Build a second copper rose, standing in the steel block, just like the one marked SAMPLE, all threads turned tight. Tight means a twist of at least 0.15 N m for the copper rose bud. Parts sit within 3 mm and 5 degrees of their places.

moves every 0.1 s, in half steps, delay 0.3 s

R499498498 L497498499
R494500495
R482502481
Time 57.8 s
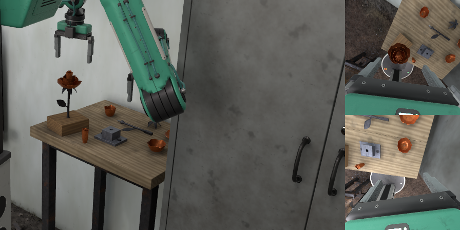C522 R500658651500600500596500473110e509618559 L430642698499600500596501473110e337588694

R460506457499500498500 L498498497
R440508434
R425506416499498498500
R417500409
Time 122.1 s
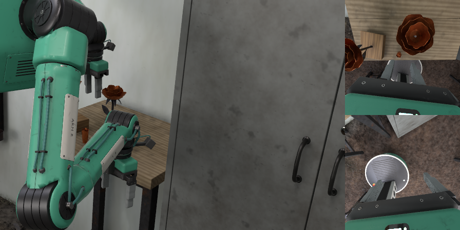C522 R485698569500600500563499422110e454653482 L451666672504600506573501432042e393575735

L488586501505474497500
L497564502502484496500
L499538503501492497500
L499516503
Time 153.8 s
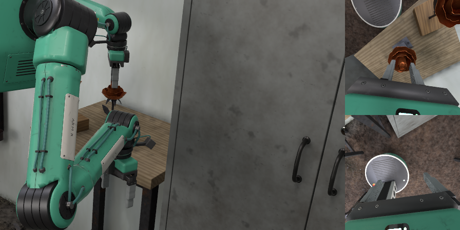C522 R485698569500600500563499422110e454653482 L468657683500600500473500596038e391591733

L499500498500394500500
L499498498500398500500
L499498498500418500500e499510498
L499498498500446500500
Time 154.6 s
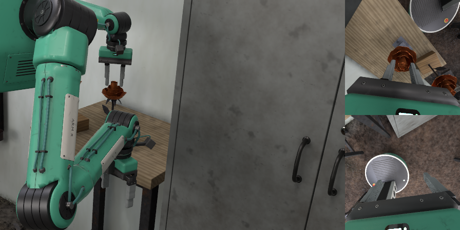C522 R485698569500600500563499422110e454653482 L468657683500600500400500497038e390597732

L497498499500538500500
L497498499500566500500
L499500498500590500500
L499498498500602500500e505480504
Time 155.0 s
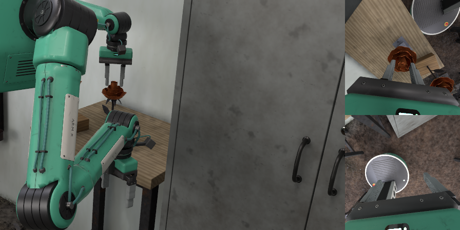C522 R485698569500600500563499422110e454653482 L468657683500600500400500494037e390597732

L499498498502604499500
L499498498502606499500
L499500498500606500500
L499500498500604500500
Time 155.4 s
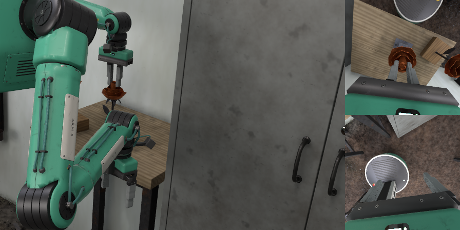C522 R485698569500600500563499422110e454653482 L468657683500600500413500549022e390594733

L497500499502606499500e507478503
L497500499502606499500
L497498499500604500500
L499500498500604500500
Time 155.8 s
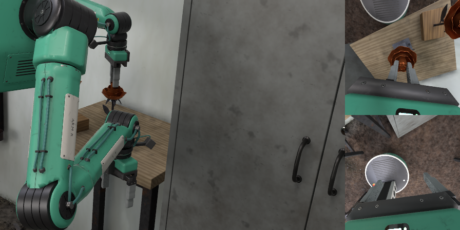C522 R485698569500600500563499422110e454653482 L468657683500600500471500596022e391591733

L499500498502604499500
L499498498502604499500
L498498501500604500500e506480501
L500498500500604500500
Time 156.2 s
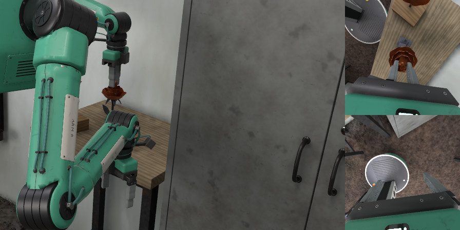C522 R485698569500600500563499422110e454653482 L468657683500600500536500593022e392588734

L499500498502602499500
L499498498502580499500
L497498499502556499500
L497498499502546499500
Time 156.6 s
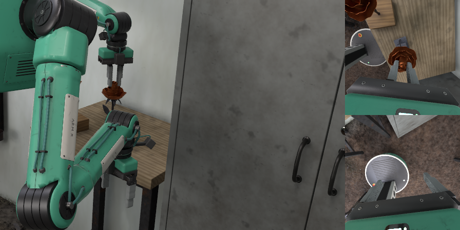C522 R485698569500600500563499422110e454653482 L468657683500600499594501535022e393584734

L497500499502546499500
L500500500500548500500
L500500500500546500500
L499498498500536500500
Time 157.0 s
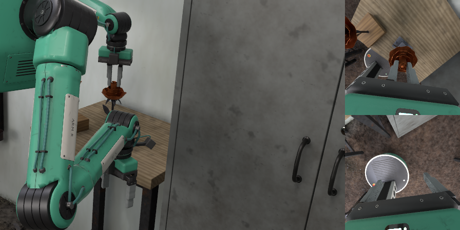C522 R485698569500600500563499422110e454653482 L468657683500600500600500493022e393583734

L497498499502524499500
L497498499502518499500e503490501
L497498499500518500500
L499498498500518500500
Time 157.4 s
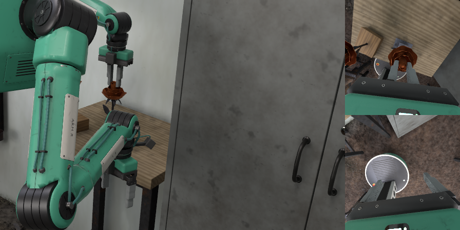C522 R485698569500600500563499422110e454653482 L468657683499600500591500459022e394582734

L499498498500498500500
hold
hold
hold
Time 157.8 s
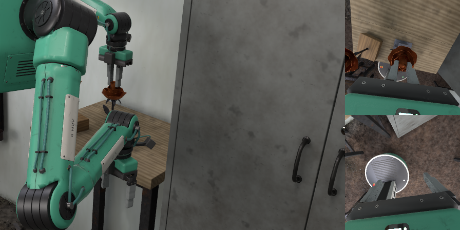C522 R485698569500600500563499422110e454653482 L468657683500600500586500448022e394581734

hold
L497498499500504500500
L497498499500508500500
L497498499500510500500
L499498498500510500500
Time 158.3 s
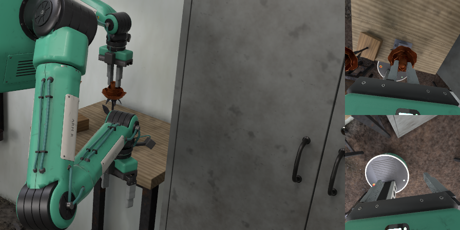C522 R485698569500600500563499422110e454653482 L468657683500600500587500451022e394581734

hold
hold
L499498498500494500500
L499498498500486500500
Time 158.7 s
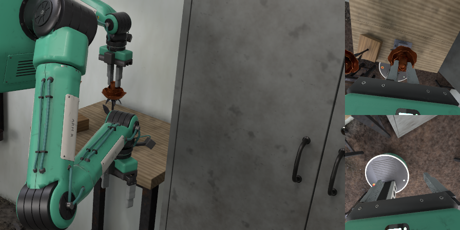C522 R485698569500600500563499422110e454653482 L468657683500600500585500447022e394581734

L499498498502486499500
L499498498502492499528
hold
L498498501500498500500
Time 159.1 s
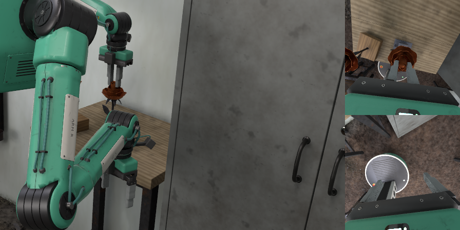C522 R485698569500600500563499422110e454653482 L468657683500600500587500451022e394581734

hold
hold
L498492497
L498480497
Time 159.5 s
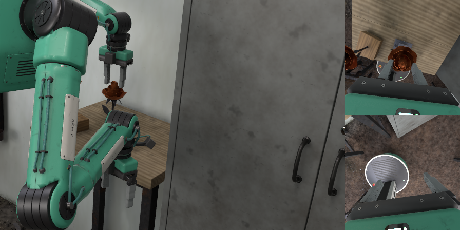C522 R485698569500600500563499422110e454653482 L468657683500600500589500454050e394581734

L488456494
L475440488
L446438472
L421446460e460470508
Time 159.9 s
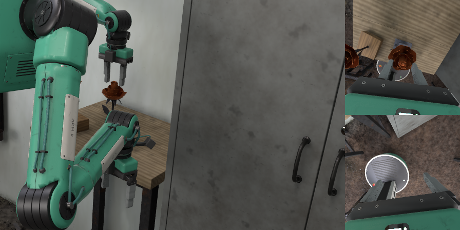C522 R485698569500600500563499422110e454653482 L468654683500600500589500454050e394581734

L410456455
L418462459
L440472469
L464480479
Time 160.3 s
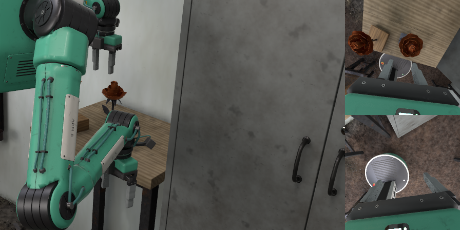C522 R485698569500600500563499422110e454653482 L456642677500600501589500454050e388575736

L483490490
hold
hold
hold
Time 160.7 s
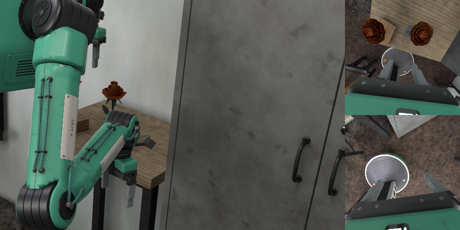C522 R485698569500600500563499422110e454653482 L446637671500600501589500454050e381572737

hold
hold
hold
hold
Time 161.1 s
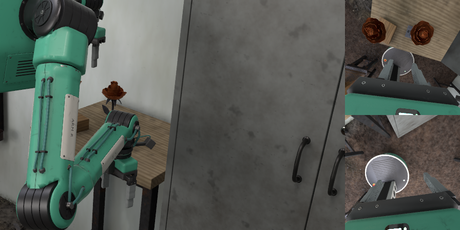C522 R485698569500600500563499422110e454653482 L445637671500600500589500454050e381572737

hold
hold
hold
hold
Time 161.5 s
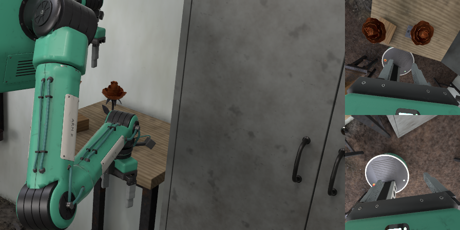C522 R485698569500600500563499422110e454653482 L445637671500600500589500454050e381572737

done
